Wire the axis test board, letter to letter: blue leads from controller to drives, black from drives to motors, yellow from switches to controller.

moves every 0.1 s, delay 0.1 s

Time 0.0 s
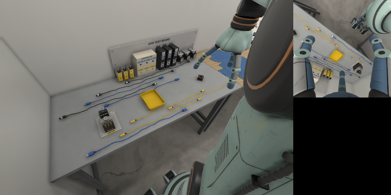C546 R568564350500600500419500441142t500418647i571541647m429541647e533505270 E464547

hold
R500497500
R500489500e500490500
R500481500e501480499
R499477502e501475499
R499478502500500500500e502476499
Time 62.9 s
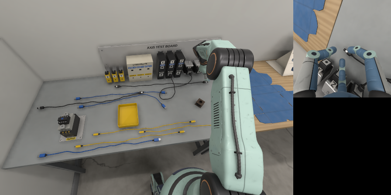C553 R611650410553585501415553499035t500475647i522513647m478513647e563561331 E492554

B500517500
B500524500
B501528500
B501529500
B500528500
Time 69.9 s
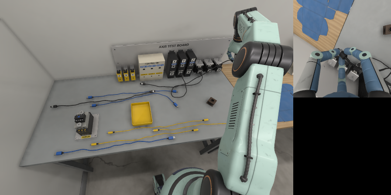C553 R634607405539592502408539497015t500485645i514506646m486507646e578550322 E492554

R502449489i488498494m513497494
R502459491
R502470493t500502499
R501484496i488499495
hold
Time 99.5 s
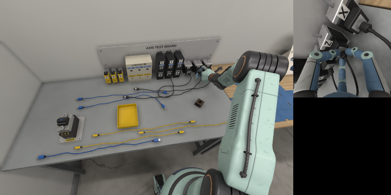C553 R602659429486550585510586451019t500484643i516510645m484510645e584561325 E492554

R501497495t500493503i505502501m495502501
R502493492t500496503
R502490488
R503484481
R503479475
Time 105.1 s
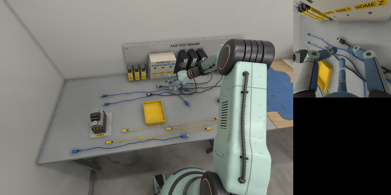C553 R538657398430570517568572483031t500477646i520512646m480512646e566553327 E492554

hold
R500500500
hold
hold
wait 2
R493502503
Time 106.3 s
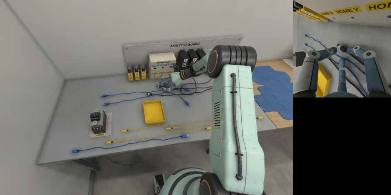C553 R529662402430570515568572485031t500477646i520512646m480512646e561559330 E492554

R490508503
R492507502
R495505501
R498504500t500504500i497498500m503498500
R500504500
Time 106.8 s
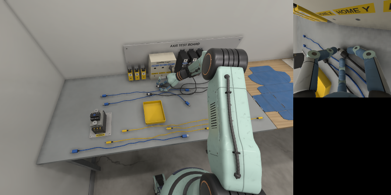C553 R525665403430570515568572485029t500477646i520510646m480511646e559562332 E492554

R500504500t500504501i497499501m503499501
R499505500t500504501i496500501m504499501
R499505500t500504500i496500500m504500500
R499505500t500506500i496500501m505500501
R499505500t500504500i500503501m501503501
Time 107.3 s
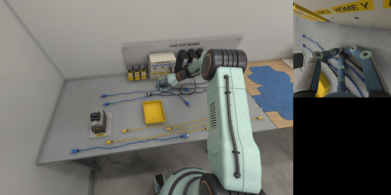C553 R525666404430570515568572485018t500483647i515505646m484506646e559562332 E492554

Rt500505498i495500498m506500498
Rt500511495i488497495m513497495
Rt500509496i489497496m511497496
Ri490498497
R499501500t500509496i490497496m511497495
R499498500t500510495i489497495m512497494
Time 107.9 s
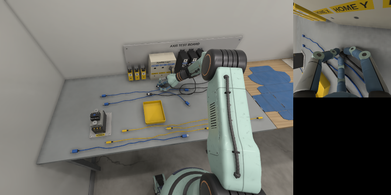C553 R525666404430569515568572485015t500484647i514505646m485505646e559562332 E492554

R499495500t500511495i488496494m514496494
R500493500i486495493m515495493
R500490500t500509496m515494492
R500487500m516493492
R500483500
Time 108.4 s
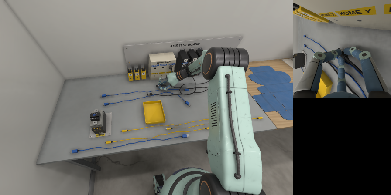C553 R525662403430570515568572485012t500490645i514506646m485506647e559559331 E492554

R500482500
R500484500
R500489500
hold
hold
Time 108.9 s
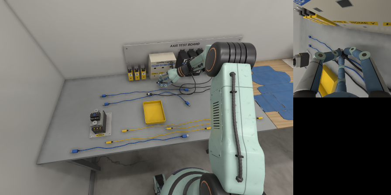C553 R525655403430570515568572485011t500490645i514506646m485506647e559555329 E492554

R500500500
hold
R502499500t500509495i483492490m518492489
R509493500499503501500t500513492i478489486m524489485
R517488499498507502500t500514492i477489485
R518489498495513504500
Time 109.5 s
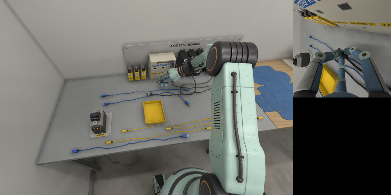C553 R528653403430569517567572482010t500491644i514506646m485506646e561552327 E492554

R515493498493519507500m524489485
R511496498491522509500t500512493
R509497499490524509500i477489485
R508498499490524509500
R508499498490524509500
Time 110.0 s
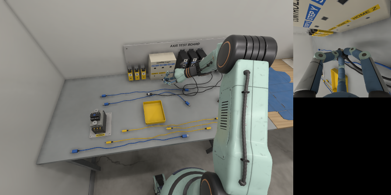C553 R535649403430563534542575449010t500492644i513505646m486506646e564546323 E492554

R507499498490524509500
R506499499490524510500
R505499499490524510500
R505499499489523510500
R505499499490523510500
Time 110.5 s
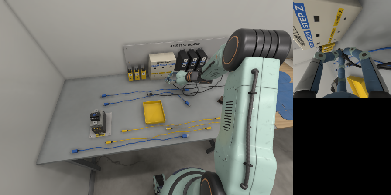C553 R539649403438558553499567426010t500492644i514505646m486506646e564541320 E492554

R505499499490524510500i476490485m524488484
R504499499490524510500
R504499499490524510500
R504500499490523510500
R505499499491523511500
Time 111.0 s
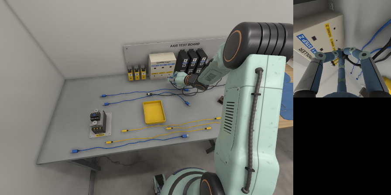C553 R542648403454559566453547426010t500492644i514505646m486506646e560536317 E492554

R505499499491524511500
R504499499492524511500
R504499500492524512500t500511494i475491485m525489484
R504500500492524512500t500512493i477489486m524488485
R505499500493524512500
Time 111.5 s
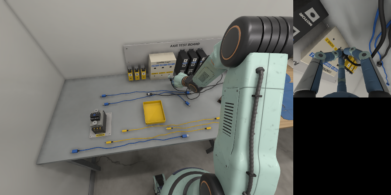C553 R545648402472562573416522450010t500492644i514505646m486506646e555533314 E492554

R505499499493524513500
R505499500494524513500
R505500500494523513500
R505500500495523514500
R505499500495524515500
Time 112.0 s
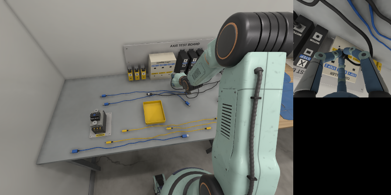C553 R548648402490566574401494492006t500494643i512500645m487506646e551531312 E492554

R504499500495523514500
R505499500496523515500t500506497m517490488
R505500500496522515500
R504500500497518512500t500493506i497506503m499500503
R502500500499509506500t500494506
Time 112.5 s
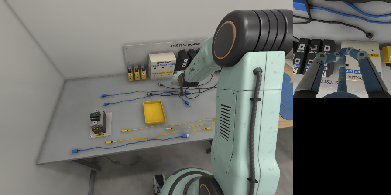C553 R551648402501571570412468535000t500498641i510498644m493505644e549530311 E492554

Rt500495505i496505502m501499502
Rt500500503i493501500m505497500
R500500500500500500500t500503501i494498499m505497499
Rt500505498i491495495m509495495
Ri492496496m507496496
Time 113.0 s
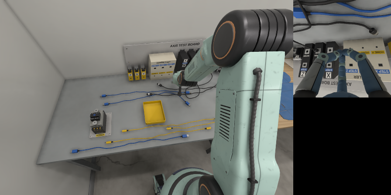C553 R551648402503571570415465539000t500494647i508504648m493505648e549530311 E492554

hold
hold
hold
hold
hold
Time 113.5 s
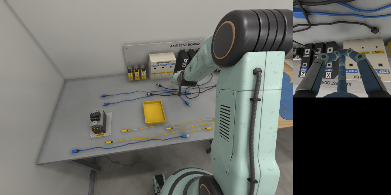C553 R551648402503571570415465539000t500494647i507504648m493504647e549530311 E492554

hold
Rt500504498
hold
Ri494497497
hold
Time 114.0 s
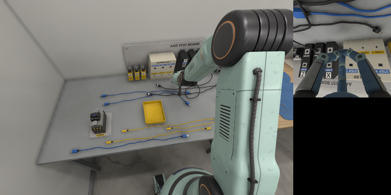C553 R551648402503571570415465539000t500494647i507504648m493504647e549530311 E492554

Rm506497497
hold
Rt500503498
hold
hold
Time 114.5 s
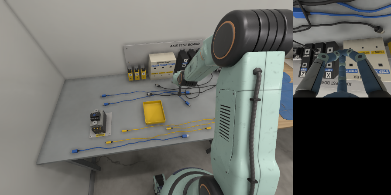C553 R551648402503571570415465539000t500494646i507504648m493504647e549530311 E492554

Ri494498497
hold
hold
hold
Rm505497497
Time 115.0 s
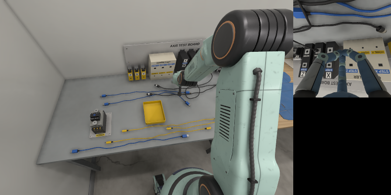C553 R551648402503571570415465539000t500493646i507504648m494504647e549530311 E492554

hold
hold
hold
hold
hold
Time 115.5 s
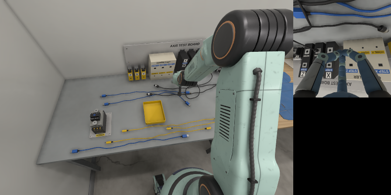C553 R551648402503571570415465539000t500493646i507504648m493504647e549530311 E492554

R496502499499503503500t500503498
R493504499497507507500t500497499i499501498m500500498
R493504499496511510500t500488500i508506499m492505499
R493503499495514513500t500482501i514509500m486509500
R494503499494517516500t500485501
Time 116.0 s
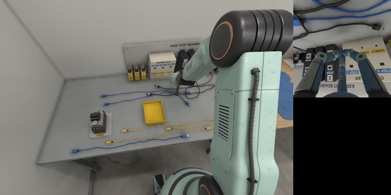C553 R549649401503574567425457551009t500487646i510507646m490506646e547530311 E492554

R495503500494519517500t500492500i509505500
R496503500494520517500m496502500
R496502500494520517500
R496501499494521517500
R496502499494520516500t500501500i500499500m500499500
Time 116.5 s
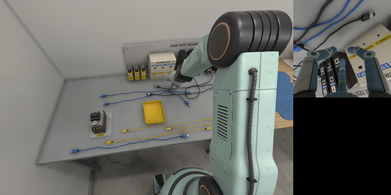C553 R546651401500582557466446577033t500475646i521513646m479513647e547531312 E492554

R496502500494520516500
R496502500494520517500
R496501500494520517500
R497502500493520517500
R497502500493520517500
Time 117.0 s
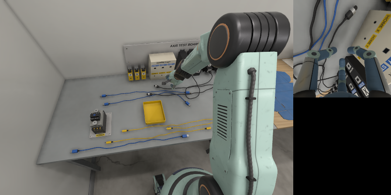C553 R544652400494587548515453587032t500476646i521512646m479512647e548532313 E492554

R497502500493521517500
R497502500493520516500
R497502500492520516500
R497502500492520517500
R497502499492519517500
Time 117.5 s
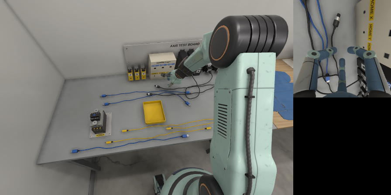C553 R541653400483590540559477577032t500476646i521512646m479512647e550534315 E492554

R497502500492519516500
R497503500491520516500
R497503499491519517500
R497502499491519517500
R497502499490519517500
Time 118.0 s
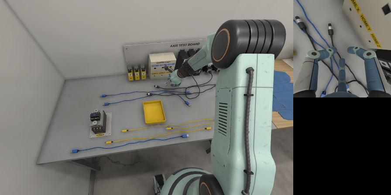C553 R539655399468588535586511551032t500476646i521512646m479512647e554537318 E492554

R497503500490519517500
R498503500490518517500
R497503499489518517500
R497503499489518517500
R497503499488518517500
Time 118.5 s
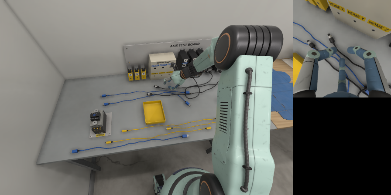C553 R537656399452582532588546513032t500476646i521512646m479512647e558541321 E492554

R496503499488517517500
R496503499489515516500
R496504499491512513500
R495504499492510511500
R494504499493507509500
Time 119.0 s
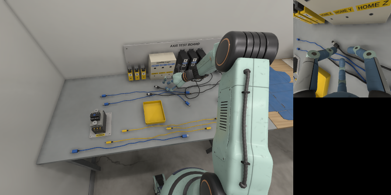C553 R535657399439573532570568478032t500476646i521512646m479512647e561546323 E492554

R494504499495505506500
R497502499498502503500
hold
R500500500500500500500
hold
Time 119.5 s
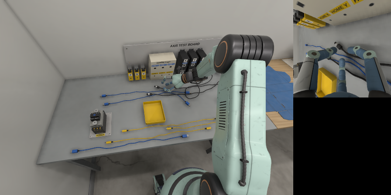C553 R533658398435570531563572470032t500476646i521512646m479512647e562548324 E492554

hold
hold
hold
hold
hold
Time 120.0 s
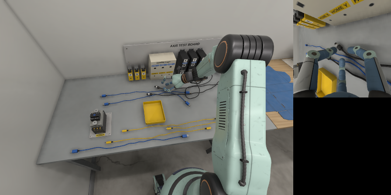C553 R533658398435570531563572470032t500476646i521512646m479512647e562548324 E492554

hold
hold
R496499499499500497500t500503500i497498500m503498500
R493498499497501494500t500504499i494497498m506496498
R490497499495501490500t500503500i497498500m503498500
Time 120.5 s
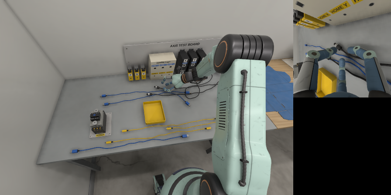C553 R532658398437572530565570469029t500478646i520511646m480511647e559546324 E492554

R491498499494501487500t500505498i493496497m508496497
R491497500493501486500t500499501i501500501m500500501
R491497500493501486500t500499501m498501501
R492498501494501488500
R493498500496501491500
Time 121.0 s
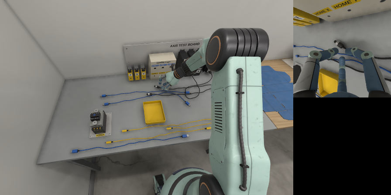C553 R527657397457588522578548460023t500479646i517510646m484509646e550542321 E492554

R494498500497501493500
R495498499498501496500
R497500499
hold
hold
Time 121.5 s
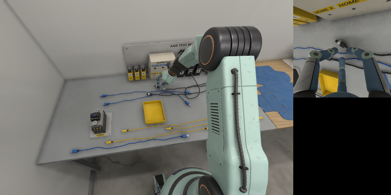C553 R525657397465592519581540457025t500479647i518510646m482510647e548541321 E492554

R500500500
hold
hold
hold
hold
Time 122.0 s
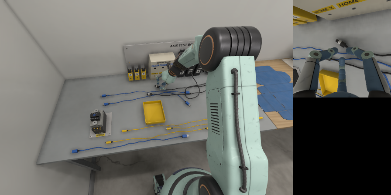C553 R525657397465592519581540458025t500479647i518510646m482510647e547541321 E492554

hold
hold
hold
R498504503
R495508506499500499500
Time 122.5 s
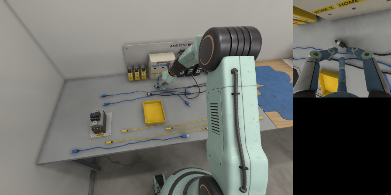C553 R525657397465592519581540458025t500479647i518510646m482510647e547542321 E492554

R494512507
R494513506
R495511504
R497509502
R499507501
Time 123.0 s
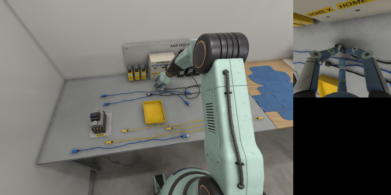C553 R522663400466592518582538457025t500479647i518510646m482510647e546547325 E492554

R500505500
hold
R500501500
hold
hold
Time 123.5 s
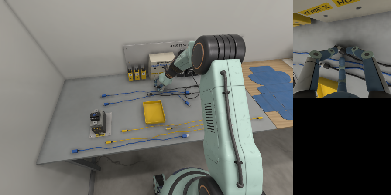C553 R522665400466592518582539457025t500479647i518510646m482510647e546548325 E492554

R498502501
R496503501
R495503502
R495502502
R496502501
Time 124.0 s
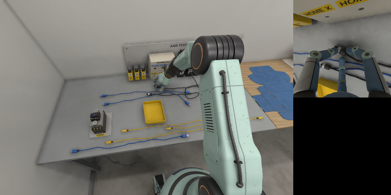C553 R521665401466592518582539457025t500480646i518510647m482510647e545549326 E492554

R497503500t500505500m505497500
R496503501t500504500
R496502501t500504500m505497500
R496503500t500504501m505497500
Rt500504501m505497500
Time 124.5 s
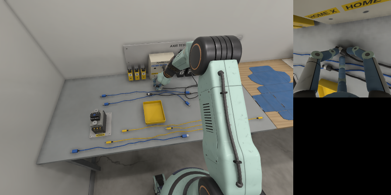C553 R519665402466592518582539457020t500483646i519512647m487507647e544549326 E492554

R497504500t500504500m505497499
Rt500506499m501500499
Rt500506499
R499504500i498499499
R499502500t500505500
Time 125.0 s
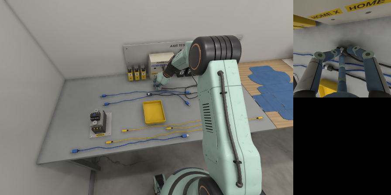C553 R518664402465592518582539457016t500488646i520511647m489506647e544549326 E492554

R499500500t500505500
R500498500t500505500
R500495500
R500491500t500503498i494497498m505497498
R500487500t500506496i490494496m510494495
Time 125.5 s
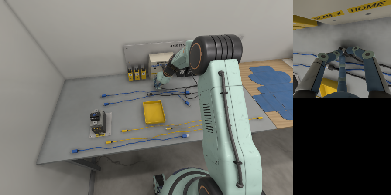C553 R518662402466592518582539457011t500494647i518511646m489506646e544547324 E492554

R500484500t500508496i488493495m512493494
R500484500t500501501i499499501m502498501
R500487500i501500503m501498501
R500490500m503497501
R500495500i498499502
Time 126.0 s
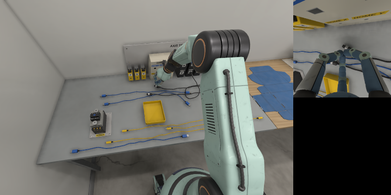C553 R518655402466592518582539457003t500494647i512507646m492505647e544543322 E492554

Ri496498500m504497499
Ri496497500
Ri495497499
Rt500494499i501501500m496501498
R504502497t500486499i509505499m489506498
